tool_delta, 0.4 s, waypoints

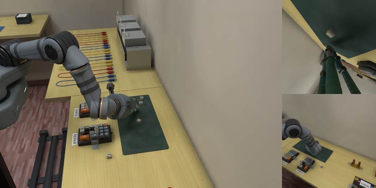R -33 648 914, 39 51 77, -36 85 -38, 22. Base. Camera 687, 0 54 84, 100 1 0

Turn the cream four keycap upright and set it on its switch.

R505495503524497483497 B500500500
